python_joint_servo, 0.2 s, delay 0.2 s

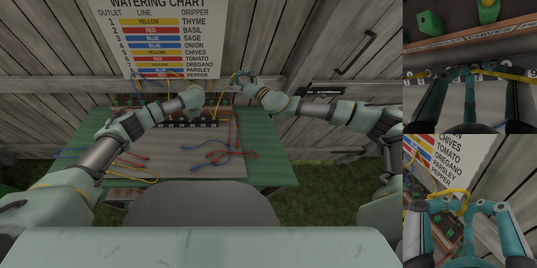R joints 83 50 -103 101 -34 -30 -135, 685 -160 292, 85 52 -3, 52 -85 -1, 7, tips 0 -25 131, 5 -1 132, -5 -1 131. L joints 67 9 -76 70 72 -103 -159, 651 58 70, 41 15 -90, 34 -94 0, 17, tips 0 34 146, 8 -4 147, -6 -3 146. Torso joints 424. Base. Head 0 53. Camera 102 -2 631, 60 0 -80, 0 -100 0
right.servo_j([1.445, 0.866, -1.796, 1.763, -0.596, -0.532, -2.348])
right.gripper.move(0.007)
right.move_thumb(0.000, -0.025, 0.131)
right.move_index(0.005, -0.001, 0.132)
right.move_middle(-0.005, -0.001, 0.131)
left.servo_j([1.169, 0.162, -1.329, 1.229, 1.260, -1.802, -2.775])
left.gripper.move(0.017)
left.move_thumb(0.000, 0.034, 0.146)
left.move_index(0.008, -0.004, 0.147)
left.move_middle(-0.006, -0.003, 0.146)
torso.move(0.424)
base.move(0.000, 0.000, 0.000)
head.move(-0.002, 0.921)

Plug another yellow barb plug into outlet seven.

right.servo_j([1.334, 0.741, -1.791, 1.730, -0.350, -0.917, -2.413])
right.gripper.move(0.018)
right.move_thumb(0.000, -0.014, 0.125)
right.move_index(-0.016, -0.010, 0.111)
right.move_middle(0.016, -0.010, 0.110)
left.servo_j([1.159, 0.206, -1.345, 1.414, 1.322, -1.932, -2.612])
left.gripper.move(0.016)
left.move_index(0.007, -0.004, 0.147)
left.move_middle(-0.005, -0.003, 0.146)
head.move(0.000, 0.920)
